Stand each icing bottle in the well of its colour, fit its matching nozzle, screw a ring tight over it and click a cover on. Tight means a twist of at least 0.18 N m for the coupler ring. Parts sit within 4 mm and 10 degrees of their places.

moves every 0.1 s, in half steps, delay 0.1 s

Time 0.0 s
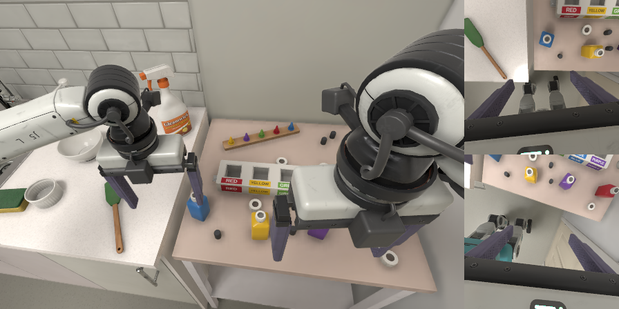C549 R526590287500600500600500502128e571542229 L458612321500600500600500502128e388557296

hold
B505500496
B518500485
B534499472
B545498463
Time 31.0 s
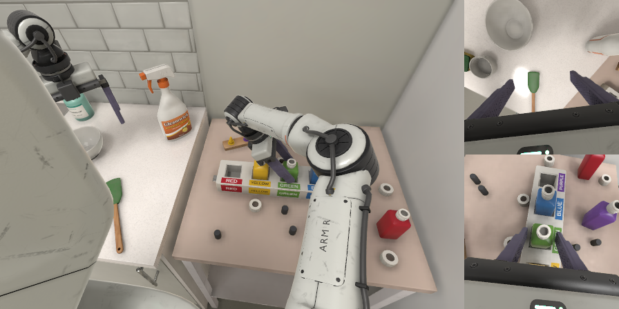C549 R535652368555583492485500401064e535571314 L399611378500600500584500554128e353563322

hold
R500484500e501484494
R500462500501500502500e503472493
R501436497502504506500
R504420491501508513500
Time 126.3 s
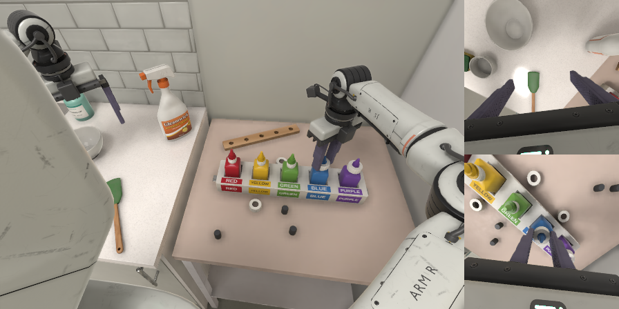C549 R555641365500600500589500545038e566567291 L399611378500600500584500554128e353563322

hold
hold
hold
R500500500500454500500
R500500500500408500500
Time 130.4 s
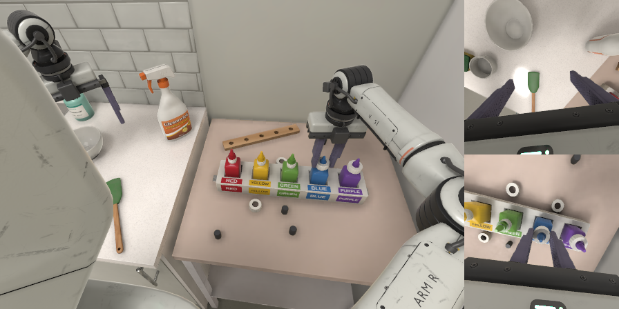C549 R555641365500600500600500494037e568575291 L399611378500600500584500554128e353563322

R500500500500604500500e498490501
R500500500499608498500
R500500500499608498500
R500500500500608500500
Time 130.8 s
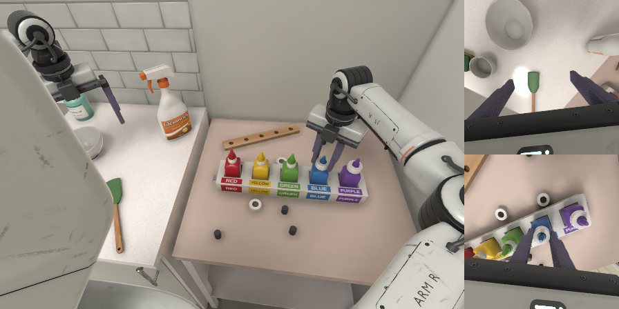C549 R555641365500600500570500428037e568573291 L399612378500600500584500554128e353563322

R500502500500608500500
R499502498500608500500
R499500498498608501500
R499500498499610503500e498492501
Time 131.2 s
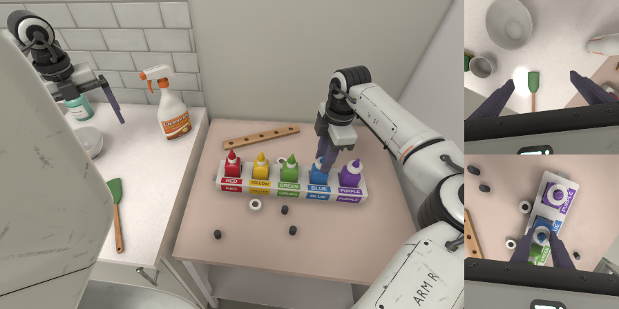C549 R555641365501600501495501400037e568573291 L399611378500600500584500554128e353563322

R499500498498610501500
R499500498500608500500
R499500498498608501500
R499500498499608503500
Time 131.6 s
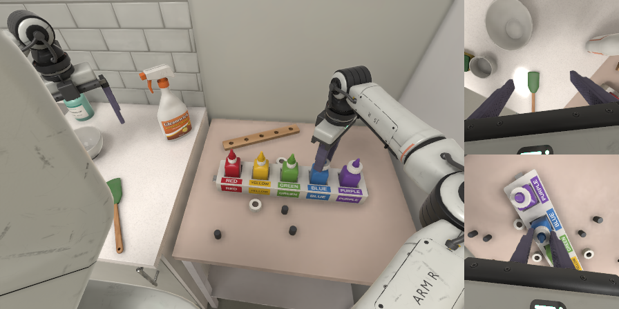C549 R555641365501600501423501437037e567572291 L399611378500600500584500554128e353563322

R497500499499608503500
R497500499498608501500e495490503
R497500499498608501500
R497500499501608502500
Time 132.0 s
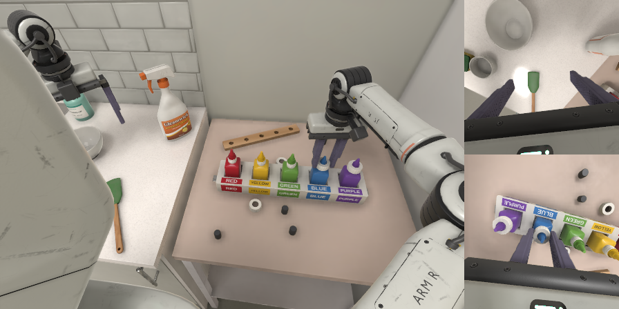C549 R555641365501600500401501514037e567571291 L399611378500600500584500554128e353563322

R497500499501608502500
R498500501501608502500
R497500502501608502500
R497500502501608502500e497490499
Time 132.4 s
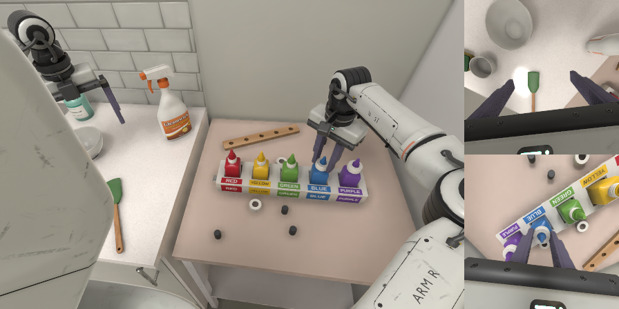C549 R555641365501600500443501582037e567570291 L399611378500600500584500554128e353563322

R498500501501608502500
R500500500500608500500
R500500500500608500500
R498500501500610500500
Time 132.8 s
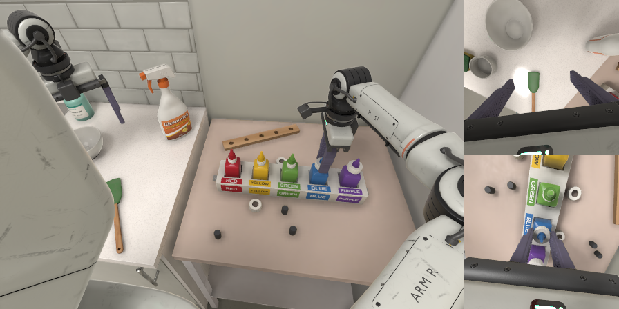C549 R555641365500600500522500598037e566569291 L399611378500600500584500554128e353563322

R498500501500610500500
R500500500500600500511
R500500500501562502500
hold
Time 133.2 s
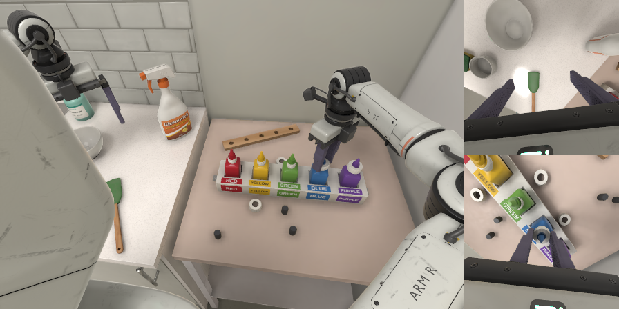C549 R555641365500600500586500552037e566568291 L399611378500600500584500554128e353563322

R500500500500504500500
hold
hold
hold
